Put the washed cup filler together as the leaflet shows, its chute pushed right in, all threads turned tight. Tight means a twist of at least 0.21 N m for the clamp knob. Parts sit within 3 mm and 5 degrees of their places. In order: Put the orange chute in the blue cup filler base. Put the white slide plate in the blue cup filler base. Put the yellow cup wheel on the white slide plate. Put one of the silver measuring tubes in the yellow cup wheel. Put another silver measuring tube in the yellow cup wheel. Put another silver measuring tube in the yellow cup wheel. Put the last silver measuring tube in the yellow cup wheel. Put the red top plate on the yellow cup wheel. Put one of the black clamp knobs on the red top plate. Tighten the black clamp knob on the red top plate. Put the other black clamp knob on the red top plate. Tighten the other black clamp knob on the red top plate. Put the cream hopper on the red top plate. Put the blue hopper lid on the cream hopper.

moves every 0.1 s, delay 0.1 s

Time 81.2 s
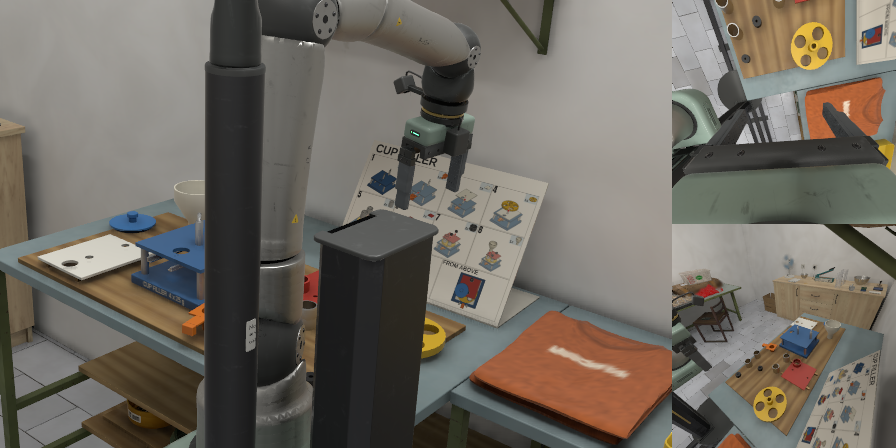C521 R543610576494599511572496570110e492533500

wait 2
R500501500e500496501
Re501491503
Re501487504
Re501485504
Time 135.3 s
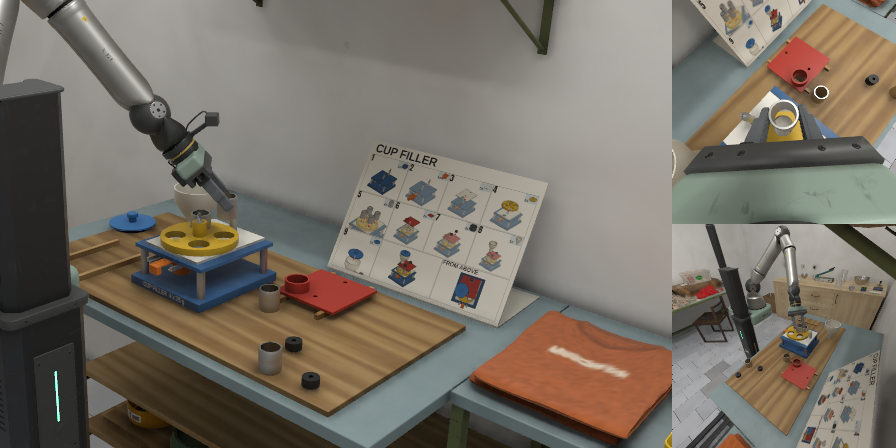C521 R458650668565576506510500400040e360538653

R498519503
R499517500
R500510500
R500504500
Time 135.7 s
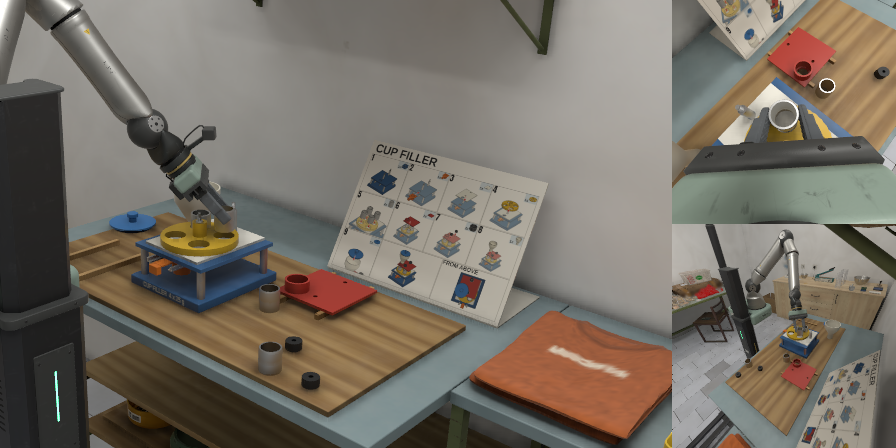C521 R457658668565576506510500400040e361543658

hold
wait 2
R500502500
R499504500
R499504500
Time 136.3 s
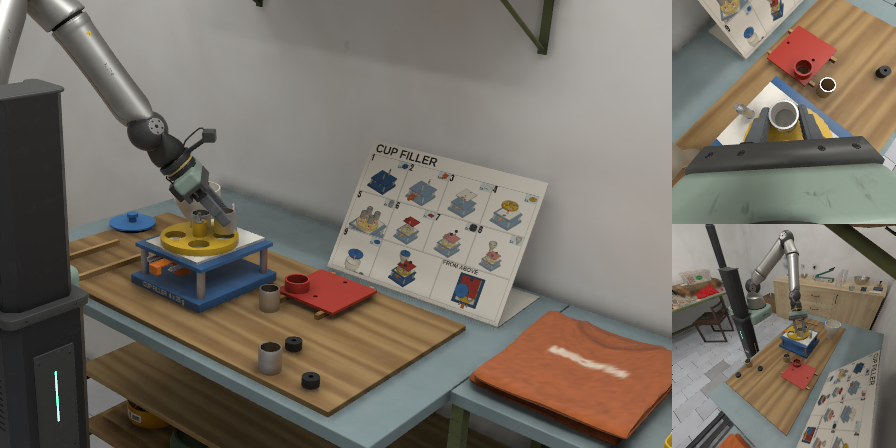C521 R457658669565576506510500400040e362544659

R499505499
R500505499
R500505500
R500505500
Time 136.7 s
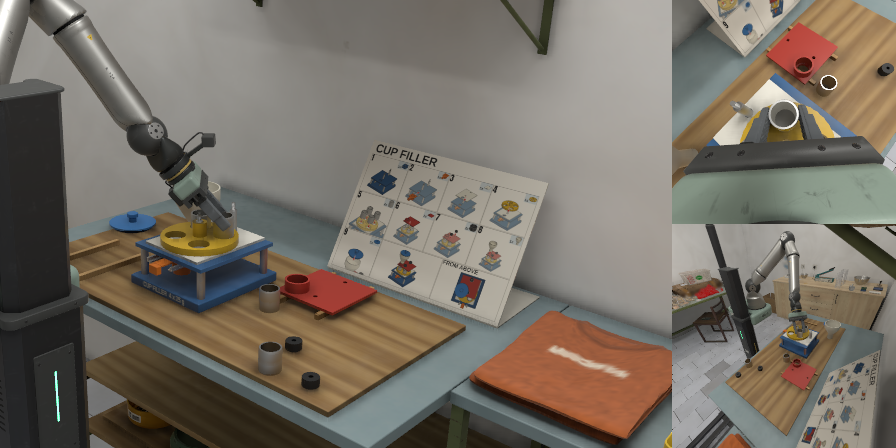C521 R457661668565576506510500400040e363545661

R500505500
R500505500
R500504500
R500503500e503501500
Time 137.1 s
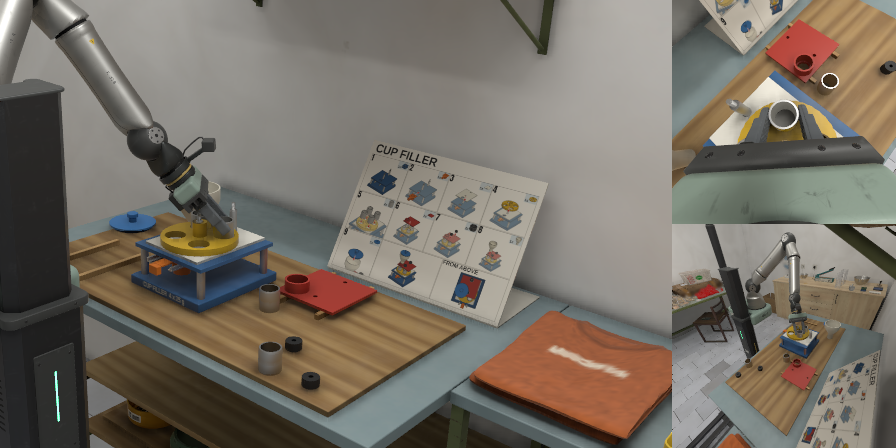C521 R457663668565576506510500400040e364547662

R500501500500500500510e502499499
R500500500500500500507
hold
hold
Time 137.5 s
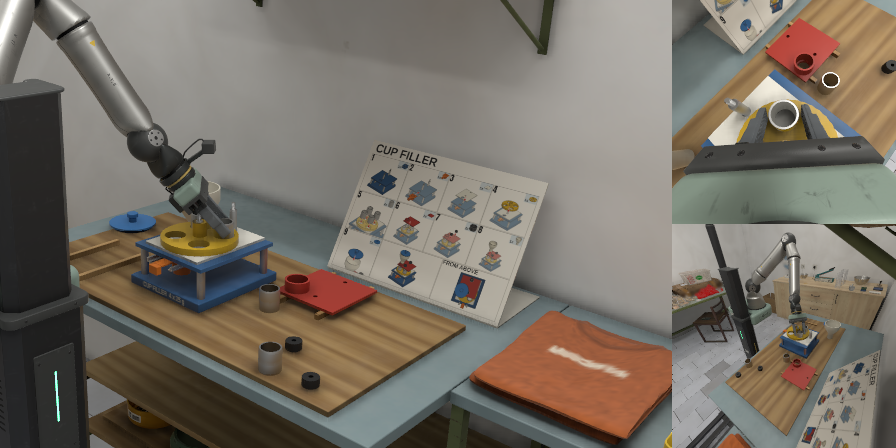C521 R457664669565576506510500401047e364547662

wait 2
R493490499
R486480498
R486478497500501500500
R493482493500502500500
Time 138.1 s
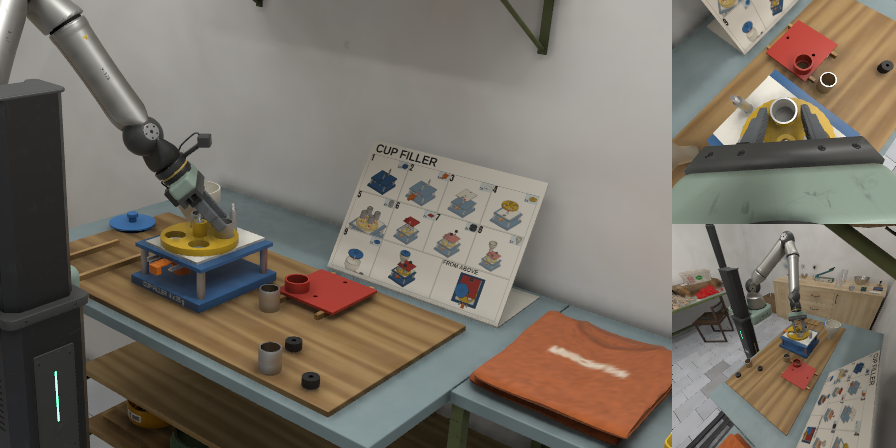C521 R454659668565576507510500401047e360544659

R501488484500503500500
R508495473500505500513
R514501462500507500500
R516503453500509500500
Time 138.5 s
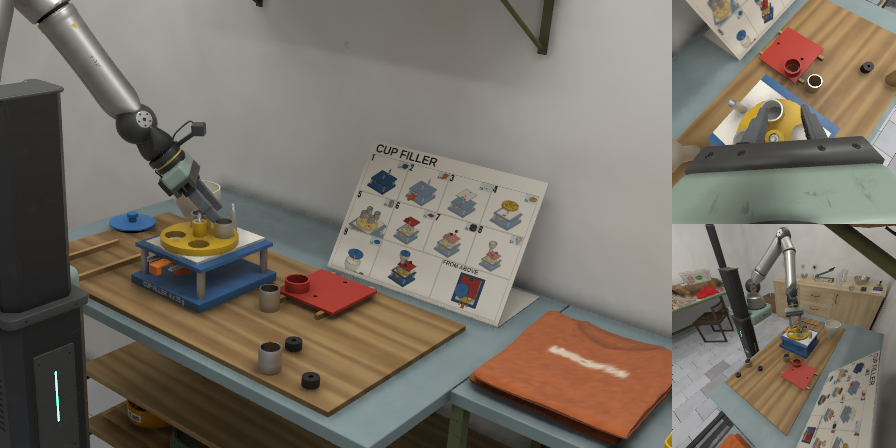C521 R454654661565576503505500400052e358540655

R517503449500509500500e530495492
R517505449500509500500e534496491
R517508449499509500500e536499492
R517509449499509499500
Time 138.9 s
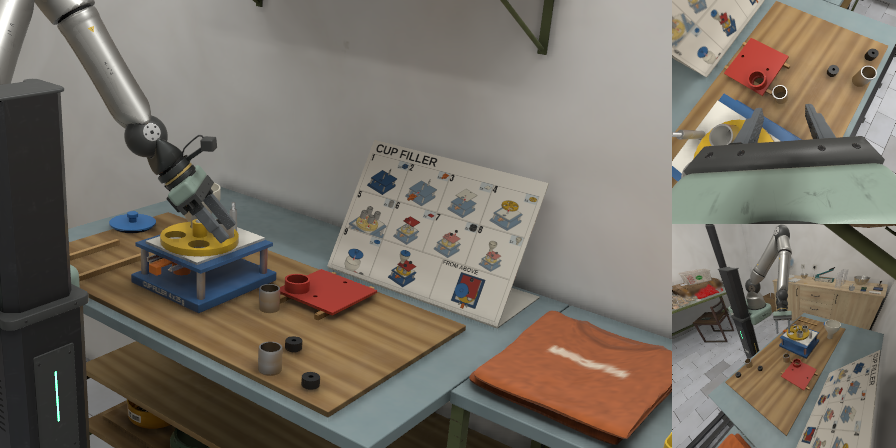C521 R461655639565576495491500400060e371538651

R517512449500509500500
R517514450500509500500
R517516451500510500500
R516518452500510500500
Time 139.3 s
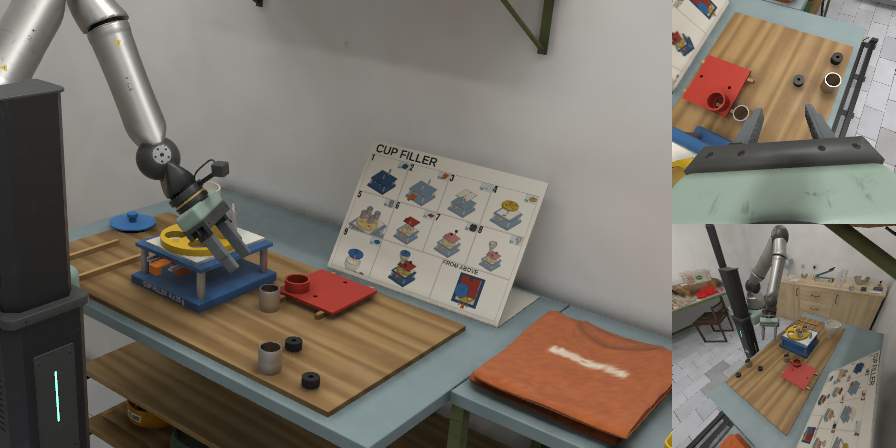C521 R469661616564575485478500403060e389540648

R515519452500509500500e545515486
R514519455500508500500e543516484
R513518462500507500500e536517487
R511517472500506500500e528517490
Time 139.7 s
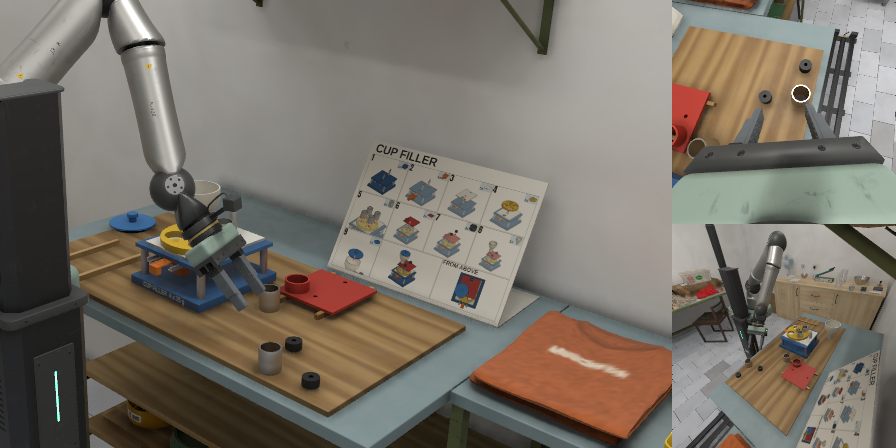C521 R477669596561575476464500407060e409547643

R509516483
R507515492
R504509497
hold
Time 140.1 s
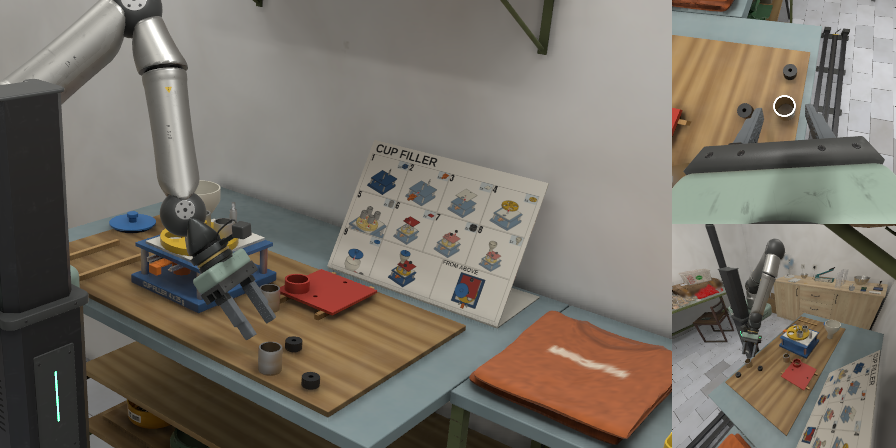C521 R481677587560575473459500409060e419554640

hold
hold
R504509498
R507517496
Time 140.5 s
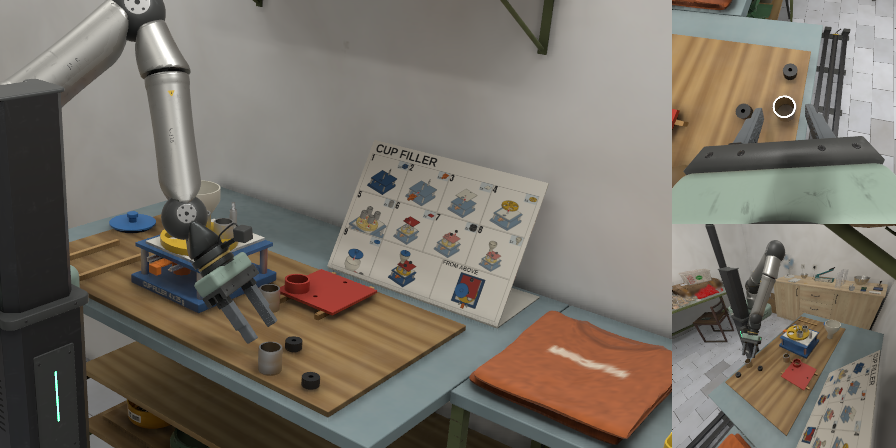C521 R481677587560575473459500409060e420555640

R508519496
R508517497
R507514497
R505511498
